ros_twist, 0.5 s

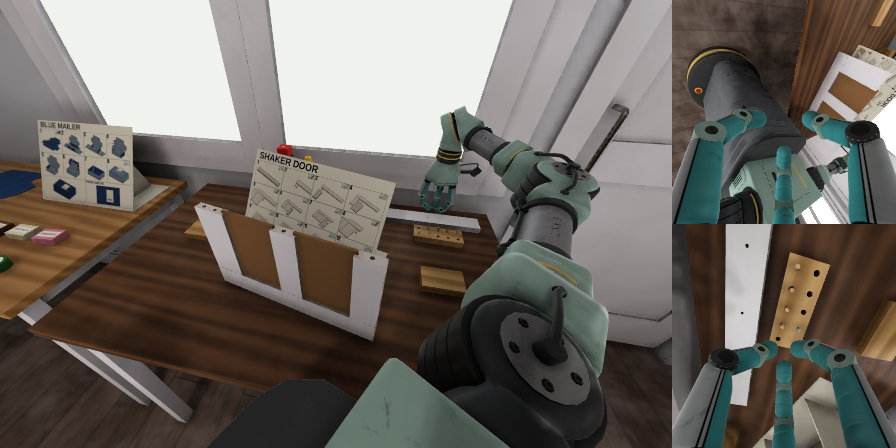R 287 -739 116, 0 0 -100, -22 98 0, 17, tips 0 -17 147, 14 8 147, -14 8 146. L 386 261 338, 0 -57 -82, 88 -38 27, 46, tips 0 31 146, 27 -15 146, -27 -16 146. Base. Head -48 38. Camera 81 -65 548, 53 -58 -62, -74 -67 0

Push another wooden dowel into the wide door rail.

right_twist: {linear: {x: 0.000, y: -0.004, z: -0.060}, angular: {x: 0.00, y: 0.00, z: 0.00}}
right_gripper: {position: 0.016}
right_thumb: {thumb_x: 0.000, thumb_y: 0.000, thumb_z: 0.000}
right_index: {index_x: 0.000, index_y: 0.000, index_z: 0.000}
right_middle: {middle_x: 0.000, middle_y: 0.000, middle_z: 0.000}
left_twist: {linear: {x: 0.000, y: 0.000, z: 0.000}, angular: {x: 0.00, y: 0.00, z: 0.00}}
left_gripper: {position: 0.046}
left_thumb: {thumb_x: 0.000, thumb_y: 0.000, thumb_z: 0.000}
left_index: {index_x: 0.000, index_y: 0.000, index_z: 0.000}
left_middle: {middle_x: 0.000, middle_y: 0.000, middle_z: 0.000}
cmd_vel: {linear: {x: 0.000, y: 0.000}, angular: {z: 0.000}}
head: {pan: 0.00, tilt: 0.00}
